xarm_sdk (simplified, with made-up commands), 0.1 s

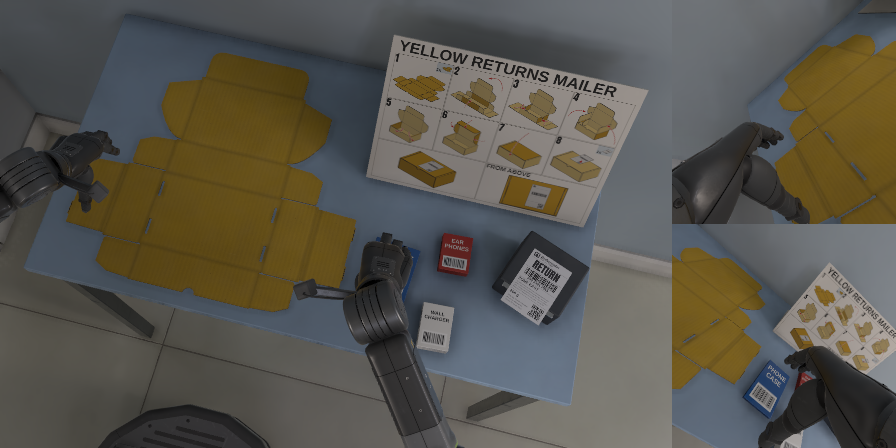R 490 -321 933, -5 0 -100, 100 3 -5, 96, tips 15 -12 123, 21 106 124, 4 106 125, -13 107 122, -28 104 102. L 572 192 877, -7 0 -100, -100 4 7, 96, tips 15 12 123, 21 -106 124, 4 -106 125, -13 -107 122, -28 -104 102. Base. Camera 189 -330 2082, 31 7 -95, 24 -97 1
right.set_servo_cartesian([489.6, -320.9, 932.9, -177.1, -0.1, 91.5])
right.set_gripper_position(850)
right.move_thumb(14.9, -12.1, 123.1)
right.move_index(21.1, 105.6, 124.2)
right.move_middle(4.0, 106.3, 125.3)
right.move_ring(-12.5, 106.7, 121.6)
right.move_little(-28.2, 104.4, 102.2)
left.set_servo_cartesian([572.2, 192.4, 876.6, 176.2, 0.0, -92.5])
left.set_gripper_position(850)
left.move_thumb(15.1, 12.0, 123.1)
left.move_index(21.1, -105.7, 124.2)
left.move_middle(4.0, -106.3, 125.3)
left.move_ring(-12.5, -106.9, 121.6)
left.move_little(-28.1, -104.4, 102.2)
base.move(0.0, 0.0, 0.0)

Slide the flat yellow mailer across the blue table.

right.set_servo_cartesian([518.1, -286.6, 908.6, -176.5, -0.1, 92.0])
right.move_thumb(14.9, -12.0, 123.1)
left.set_servo_cartesian([590.8, 207.8, 829.4, 175.7, -0.2, -93.0])
